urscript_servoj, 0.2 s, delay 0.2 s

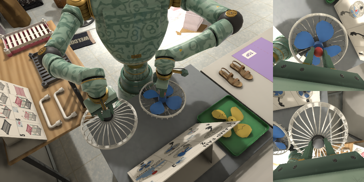R joints 86 27 -69 79 123 -130 66, 563 -168 248, 0 0 -100, 50 -87 0, 36. L joints 100 27 -104 106 117 -93 173, 441 91 175, -1 1 -100, 92 -40 -1, 28. Torso joints 323. Base. Camera 948 -54 875, -61 3 -79, 13 99 -7
servoj([1.5012, 0.4731, -1.1958, 1.3820, 2.1540, -2.2735, 1.1442]) # right
rq_move(171) # right
servoj([1.7475, 0.4731, -1.8137, 1.8483, 2.0352, -1.6209, 3.0178]) # left
rq_move(189) # left
set_torso([0.323])
set_base([0.000, 0.000, 0.0000])

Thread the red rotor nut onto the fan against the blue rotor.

servoj([1.5009, 0.4701, -1.1948, 1.3750, 2.1525, -2.2738, 1.1401]) # right
rq_move(194) # right
servoj([1.7231, 0.4678, -1.8202, 1.8352, 2.0054, -1.6061, 3.0092]) # left
rq_move(254) # left
set_base([0.000, 0.000, 0.0004])
